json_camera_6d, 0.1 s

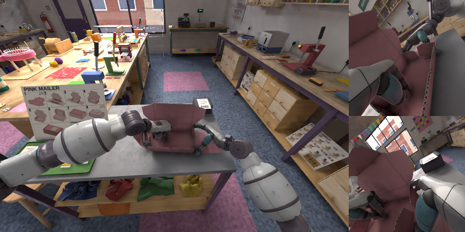R 93 118 718, -91 28 31, 5 -66 75, 119, tips -15 -31 134, 40 155 141, 5 151 150. L -54 127 732, 5 65 76, -79 49 -36, 0, tips 18 -53 151, 25 -64 155, 9 -55 79. Base. Head 0 42. Camera 605, 0 -75 -67
{"right": {"position": [0.093, 0.118, 0.718], "rotation": [-0.415, -0.695, -0.587, 0.045, -0.660, 0.750], "gripper": 0.119, "thumb": [-0.015, -0.031, 0.134], "index": [0.040, 0.155, 0.141], "middle": [0.005, 0.151, 0.150]}, "left": {"position": [-0.054, 0.127, 0.732], "rotation": [0.610, 0.582, -0.538, -0.791, 0.492, -0.365], "gripper": 0.000, "thumb": [0.018, -0.053, 0.151], "index": [0.025, -0.064, 0.155], "middle": [0.009, -0.055, 0.079]}, "base": [0.000, 0.000, 0.000], "head": [0.000, 0.733]}

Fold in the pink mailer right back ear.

{"right": {"position": [0.089, 0.121, 0.723], "rotation": [-0.417, -0.695, -0.586, 0.032, -0.655, 0.755], "gripper": 0.119, "thumb": [0.015, -0.045, 0.129], "index": [0.033, 0.154, 0.137], "middle": [0.005, 0.158, 0.141]}, "left": {"position": [-0.055, 0.142, 0.750], "rotation": [0.610, 0.577, -0.543, -0.790, 0.492, -0.365], "gripper": 0.000, "thumb": [0.026, -0.082, 0.138], "index": [0.032, -0.031, 0.138], "middle": [0.009, -0.056, 0.079]}, "base": [0.000, 0.000, 0.000], "head": [-0.001, 0.733]}
